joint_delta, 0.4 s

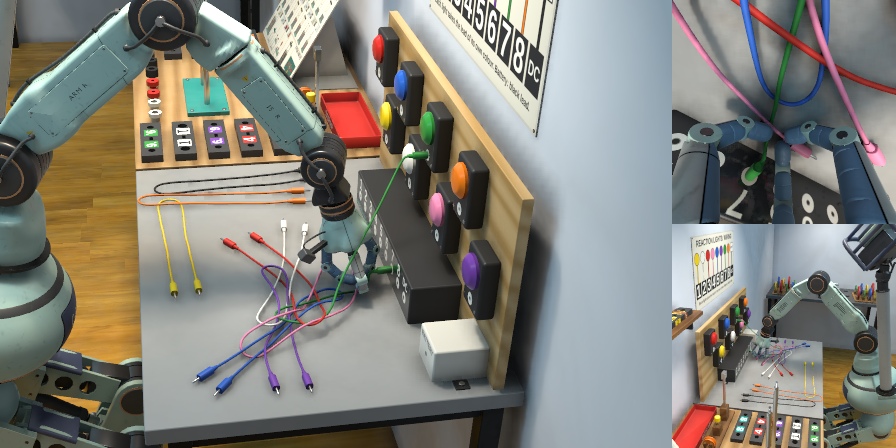R joints 11 28 101 6 23 -109, 545 -107 5, 27 -5 -96, -4 100 -6, 12, tips 0 -23 133, 9 5 136, -9 4 134. Torso joints 105. Base. Camera 202 -1495 988, 18 84 -52, 98 -19 4

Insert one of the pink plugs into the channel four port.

R500502500502500499488t500499501i491495498m514497495 B500500500
